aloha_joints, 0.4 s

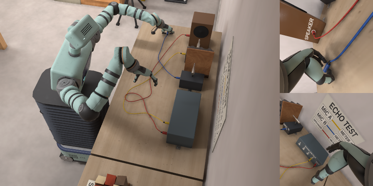R joints 120 73 -52 95 135 -130 96, 523 -220 346, 0 0 -100, 100 0 0, 81, tips 13 -10 103, 18 89 104, 3 90 105. L joints 43 91 -34 91 73 -60 39, 573 550 0, 2 37 -93, -100 -3 -3, 13, tips 14 -22 90, 14 -58 92, 5 -37 62. Torso joints 153. Base. Camera 665 -1085 1387, -12 60 -79, 99 16 -3
[0.742, 1.588, -0.596, 1.595, 1.281, -1.051, 0.673, 0.16, 0.014, -0.022, 0.090, 0.014, -0.058, 0.092, 0.005, -0.037, 0.062, 2.094, 1.279, -0.916, 1.664, 2.348, -2.260, 1.676, 1.00, 0.013, -0.010, 0.103, 0.018, 0.089, 0.104, 0.003, 0.090, 0.105, 0.153, 0.000, 0.000, 0.000]

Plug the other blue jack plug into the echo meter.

[0.743, 1.585, -0.599, 1.594, 1.277, -1.051, 0.674, 0.08, 0.015, -0.026, 0.090, 0.015, -0.053, 0.092, 0.005, -0.036, 0.062, 2.094, 1.277, -0.916, 1.662, 2.346, -2.260, 1.675, 1.00, 0.013, -0.010, 0.103, 0.018, 0.089, 0.104, 0.003, 0.090, 0.105, 0.153, 0.000, 0.000, 0.000]
